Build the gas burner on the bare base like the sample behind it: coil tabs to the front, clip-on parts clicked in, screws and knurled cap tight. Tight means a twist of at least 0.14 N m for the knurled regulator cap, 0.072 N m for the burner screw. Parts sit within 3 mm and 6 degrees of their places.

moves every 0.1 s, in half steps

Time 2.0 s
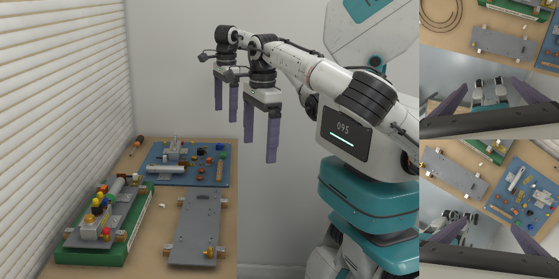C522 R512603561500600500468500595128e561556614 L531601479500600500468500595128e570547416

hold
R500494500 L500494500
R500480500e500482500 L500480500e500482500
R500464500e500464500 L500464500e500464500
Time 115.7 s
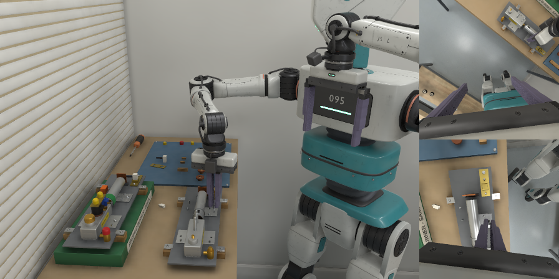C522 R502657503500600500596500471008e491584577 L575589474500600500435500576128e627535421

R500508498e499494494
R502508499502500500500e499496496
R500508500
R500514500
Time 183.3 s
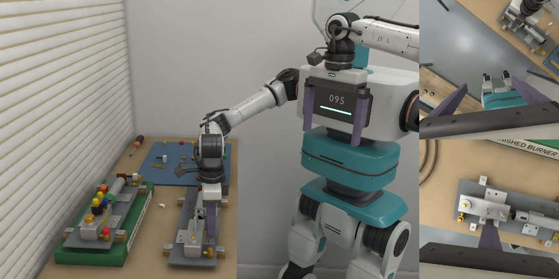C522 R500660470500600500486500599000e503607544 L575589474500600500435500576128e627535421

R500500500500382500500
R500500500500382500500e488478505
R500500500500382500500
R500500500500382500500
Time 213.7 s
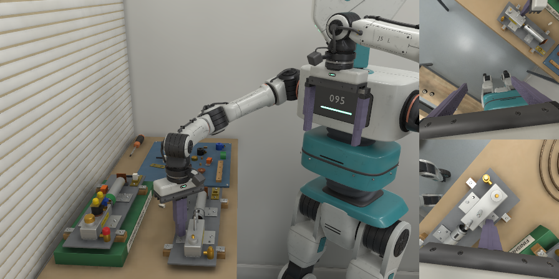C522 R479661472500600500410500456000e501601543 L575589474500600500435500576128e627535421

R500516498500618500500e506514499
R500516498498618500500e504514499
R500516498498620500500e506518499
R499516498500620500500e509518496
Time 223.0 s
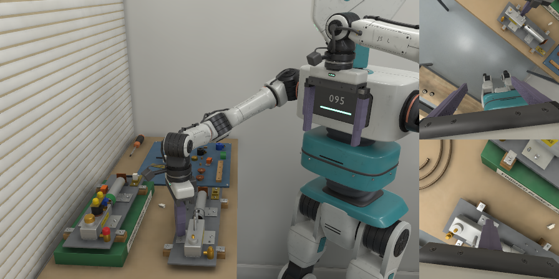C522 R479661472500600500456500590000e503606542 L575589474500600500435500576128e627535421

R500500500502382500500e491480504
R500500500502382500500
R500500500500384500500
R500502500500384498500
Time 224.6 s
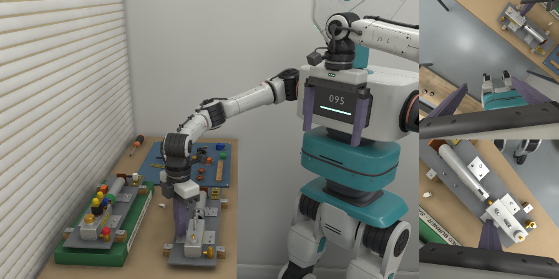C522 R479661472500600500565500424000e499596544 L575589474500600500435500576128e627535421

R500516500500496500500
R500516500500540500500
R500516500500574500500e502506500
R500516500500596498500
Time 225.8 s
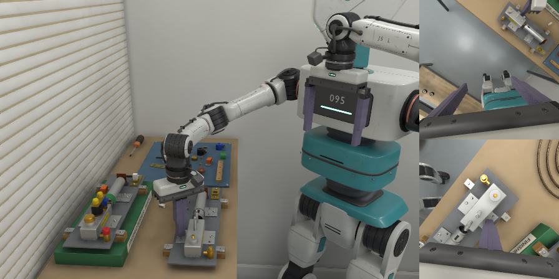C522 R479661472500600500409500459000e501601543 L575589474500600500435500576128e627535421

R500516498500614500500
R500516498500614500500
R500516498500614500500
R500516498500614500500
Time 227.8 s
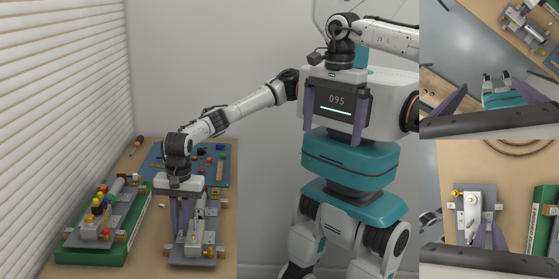C522 R479660472500600500400500509015e501603543 L575589474500600500435500576128e627536421

R498500501500414500500
R498506500500448500500
R498512500
R500516500e500500502
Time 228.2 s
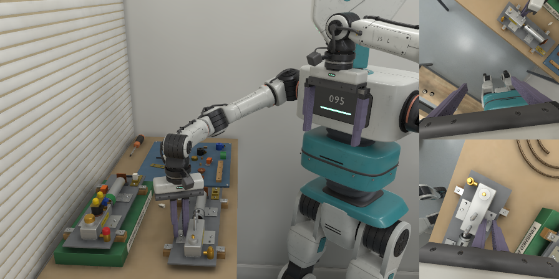C522 R478662472500600500403500477015e501602544 L575589474500600500435500576128e627536421

R500516500
R500512500
hold
hold
R500512500500500500485
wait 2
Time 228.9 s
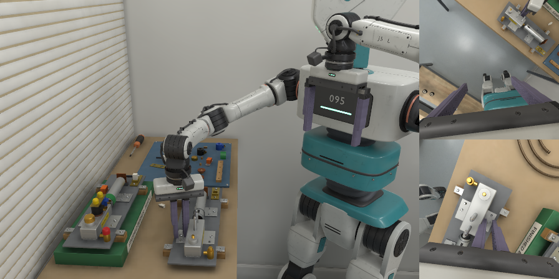C522 R479662472500600500403500476015e501602544 L575589474500600500435500576128e627536421

hold
hold
hold
hold
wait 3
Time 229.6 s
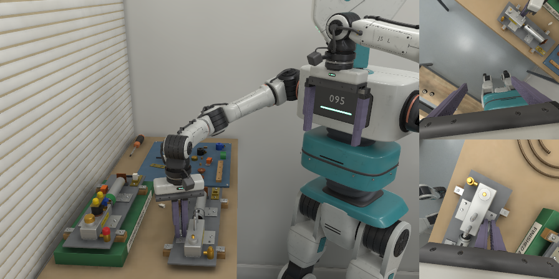C522 R479662472500600500403500476007e501602544 L575589474500600500435500576128e627536421

R500512500500520500500
R500512500500552500500
R502512500500582500500
R502512500500598500500
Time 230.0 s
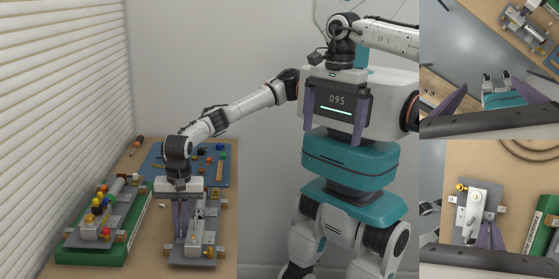C522 R479662472500600500400500510008e501603544 L575589474500600500435500576128e627536421

R502512499500606500500
R502512499500608500500
R502512499500610500500e507514498
R502512499500610500500e507512498
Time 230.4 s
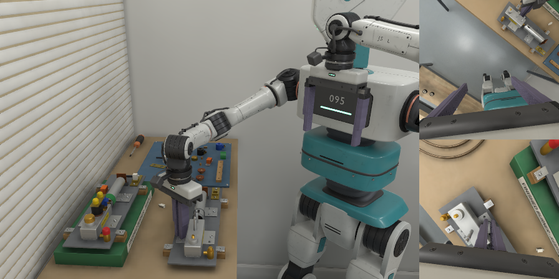C522 R479662472500600500436500577008e503606542 L575589474500600500435500576128e627536421

R502512499500604500500
R502512499500596500500
R500512498500570500500
R500512498500534500500
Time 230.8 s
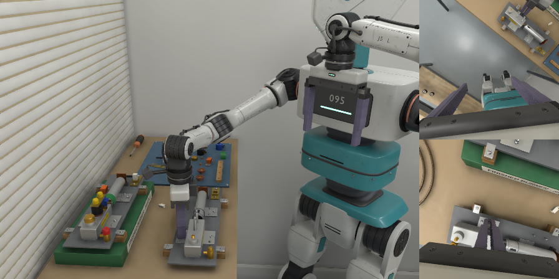C522 R479662472500600500496500600008e504608541 L575589474500600500435500576128e627535421

hold
hold
R500512498500502500510
R500512498500502500507
hold
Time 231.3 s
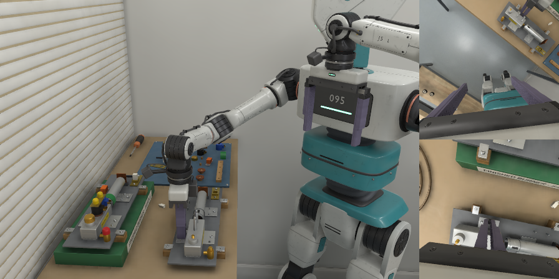C522 R479662472500600501500499600014e505608541 L575589474500600500435500576128e627535421

hold
R501512496
hold
hold
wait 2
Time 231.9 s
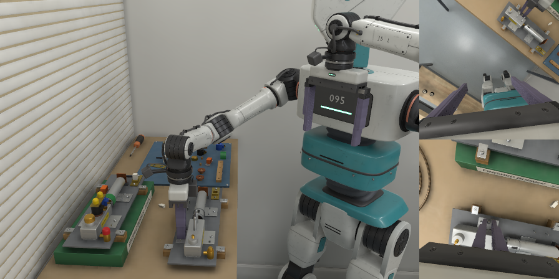C522 R479662472500600500500500600014e504608541 L575589474500600500435500576128e627535421

R501490496
R501466496
R500428498
R501408506e485460501
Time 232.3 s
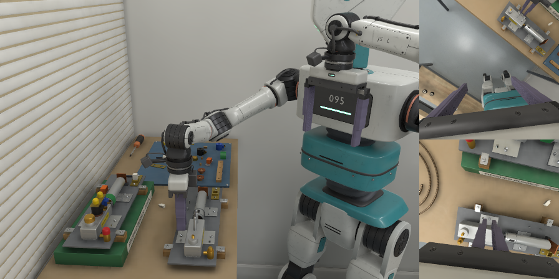C522 R480652472500600500501500600015e504605541 L575589474500600500435500576128e627535421

R500416541e468460540
R501442582500498500500e455468586
R499470615e454472625
R502492628500498498500e462464641
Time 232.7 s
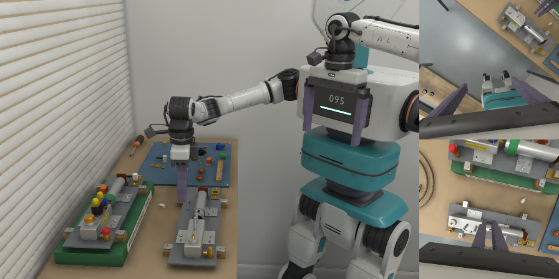C522 R479641490499600499500501600015e495598557 L575589474500600500435500576128e627535421

R503506632e475456646
R505510633501496496500e493466640
R505512633e511484634
R503514632502496499500e525490629
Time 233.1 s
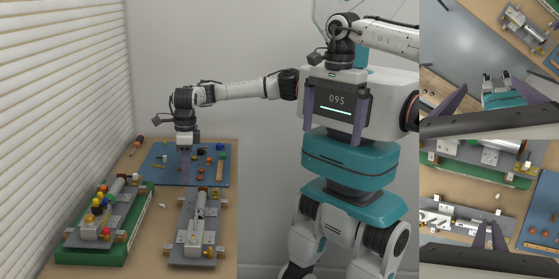C522 R480643519499600499497501600015e493591588 L575589474500600500435500576128e627535421

R503514632502496499500e536484626
R503514632500496498500
R504514630500496498500
R504512630502496499500
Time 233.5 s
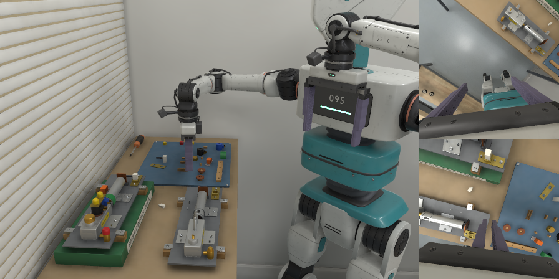C522 R481646547500600499494501600015e503586615 L575589474500600500435500576128e627535421

R502512630502496499500
R502512630
R502514630500496498500
R502516628
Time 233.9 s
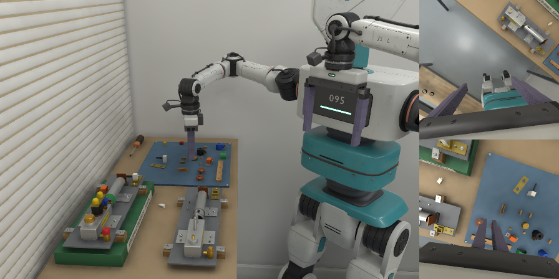C522 R481649575500600499491501600015e521573635 L575589474500600500435500576128e627535421

R502518628502496500500
R503520626e576454535
R502522612500498500500e564470526
R501526591500498500500
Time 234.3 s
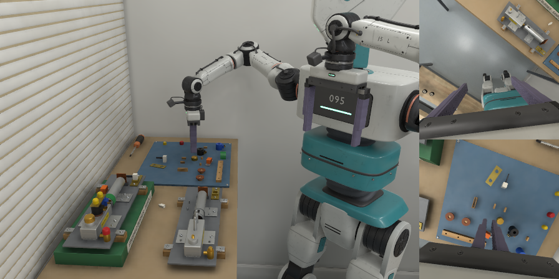C522 R482653601500600499489501599015e538563643 L575589474500600500435500576128e627535421

R501528564
R500530541
R499526520
R501520506
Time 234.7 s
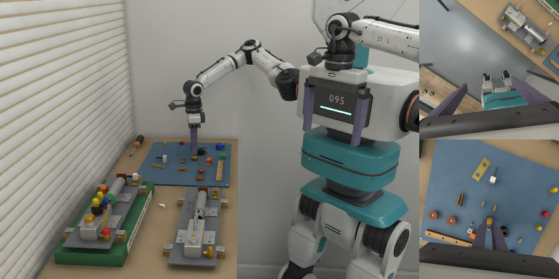C522 R482659608500600500489500599015e541561644 L575589474500600500435500576128e627535421

R500512500
R500506498
hold
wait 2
R498500500500500500522
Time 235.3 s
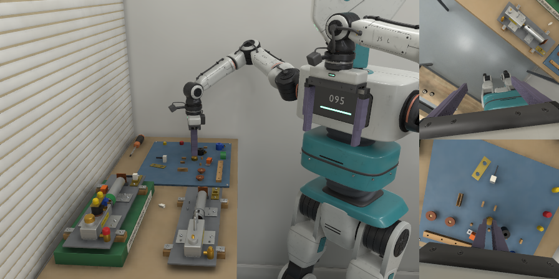C522 R482660608500600500489500599015e540562644 L575589474500600500435500576128e627535421

hold
R500500500
hold
hold
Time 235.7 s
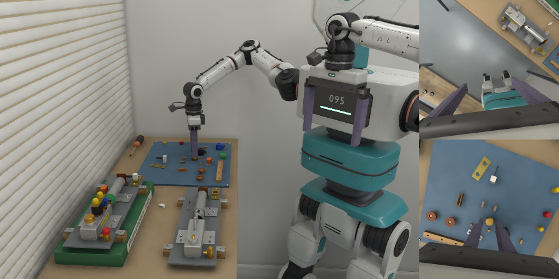C522 R482660608500600500489500599037e540562644 L575589474500600500435500576128e627535421

hold
R500506500
R502516500
R502524500
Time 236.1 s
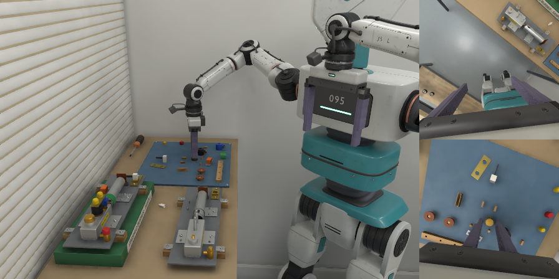C522 R482662608500600500489500599037e540562644 L575589474500600500435500576128e627535421

R500524500
R500518500
R500512500
R500506500
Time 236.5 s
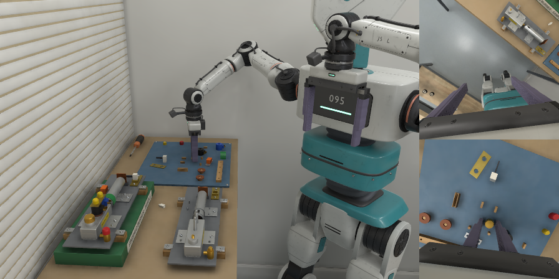C522 R482666608500600500489500599037e538563643 L575589474500600500435500576128e627535421

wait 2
R500500500
hold
R500500500500498500463
hold
R500500500500500500500
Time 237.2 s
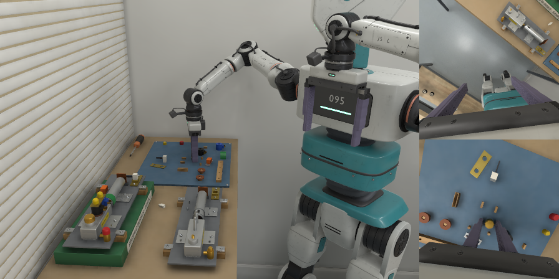C522 R482666608500600500488500599037e538563643 L575589474500600500435500576128e627535421

hold
hold
hold
hold
hold
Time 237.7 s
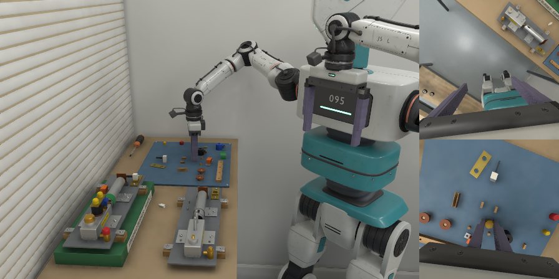C522 R482666608500600500488500599024e538563643 L575589474500600500435500576128e627535421

R500478500
R499458494500496500500
R502446467500478500500
R504448433500456500500
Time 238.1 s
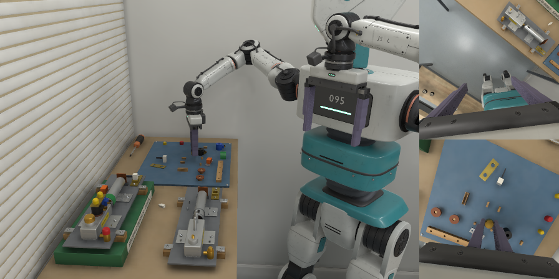C522 R482657603500600500477500597024e540561644 L575589474500600500435500576128e627535421

R503458402500436500500
R503468384500422498500
R505476376500414498500
R506480374500410500500
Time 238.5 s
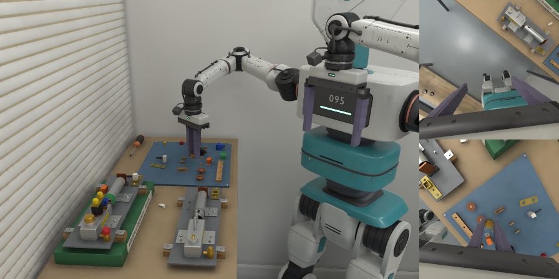C522 R483650578500600501426500567024e528568639 L575589474500600500435500576128e627535421

R504482373498406500500
R505482376498404500500
R505484378498404500500
R504486380500402502500e426554412
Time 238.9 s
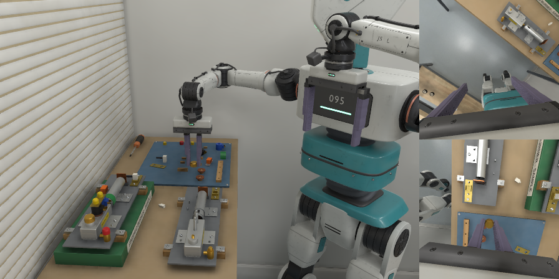C522 R484647551501600500400501501024e510582625 L575589474500600500435500576128e627535421

R504488382500402502500e433542402
R504486382500402500500
R505488384500402500500
R505488384498402500500
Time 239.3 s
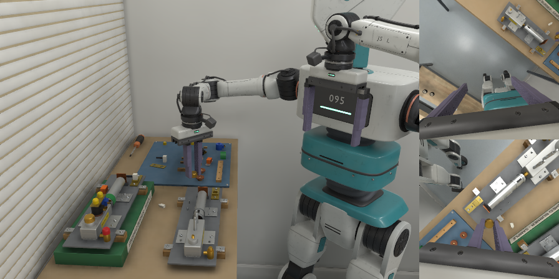C522 R485644526500600501426501433024e497590602 L575589474500600500435500576128e627535421

R505486384498402500500
R506486382498400501500
R505486378498400501500e486492386
R505486376498402501500e495484384
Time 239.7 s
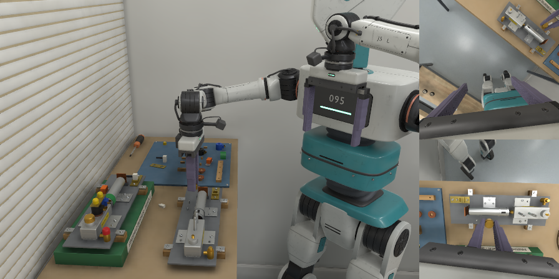C522 R486641500500600501491501400024e492592576 L575589474500600500435500576128e627535421

R506488374498404501500e506484382
R506490374498406501500e516482381
R504492371498410501500e527476377
R504496373498414501500e539472380
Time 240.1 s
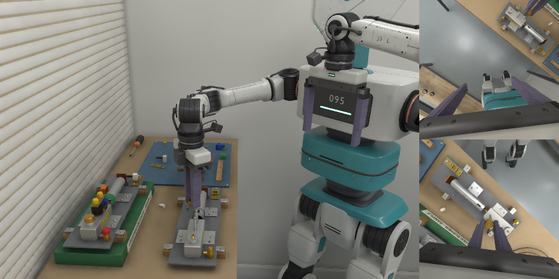C522 R488639473501600501556501417024e496587549 L575589474500600500435500576128e627535421

R504502388498428501500
R502510408498444501500
R498522438498462501500
R498530465498478501500
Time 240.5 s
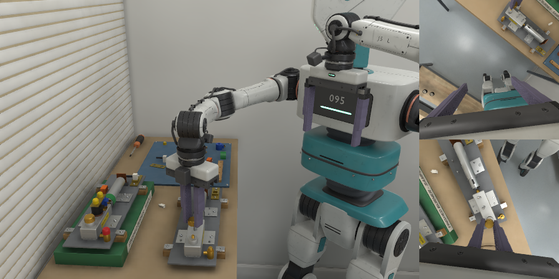C522 R488642455500600501583501444024e506583528 L575589474500600500435500576128e627535421

R497528485498490500500
R499522498
R500514500
hold
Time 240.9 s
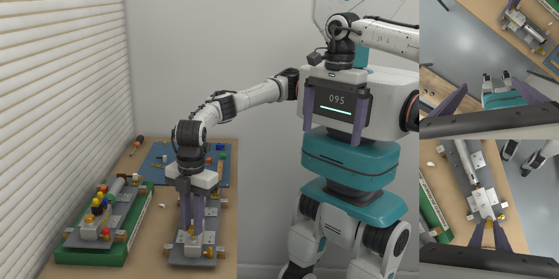C522 R488646454500600500584500446024e507585527 L575589474500600500435500576128e627535421

hold
R500500500
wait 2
R500504500
R500510500
R500510500
